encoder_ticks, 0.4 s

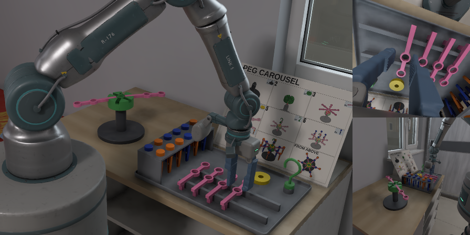R joints 45 47 107 0 26 -32, 404 -368 64, -1 1 -100, 22 97 1, 38. Torso joints 243. Base. Camera -744 -704 835, 82 37 -44, 43 -90 3
2556,2587,3263,2051,2348,1684,38,243,0,0,2048

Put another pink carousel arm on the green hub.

2554,2598,3260,2051,2340,1685,38,243,0,0,2048
